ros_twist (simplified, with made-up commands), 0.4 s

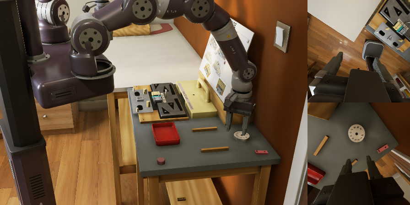R 509 -348 76, 0 1 -100, 51 -86 -1, 46. L 335 360 280, 0 0 -100, 0 -100 0, 94. Base. Camera -260 -1066 688, 46 77 -45, 85 -52 -1

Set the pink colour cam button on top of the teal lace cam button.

right_twist: {linear: {x: 0.096, y: -0.167, z: -0.015}, angular: {x: -0.01, y: 0.01, z: 0.88}}
right_gripper: {position: 0.046}
left_twist: {linear: {x: 0.000, y: -0.002, z: 0.001}, angular: {x: 0.00, y: 0.00, z: 0.00}}
left_gripper: {position: 0.094}
cmd_vel: {linear: {x: 0.000, y: 0.000}, angular: {z: 0.000}}
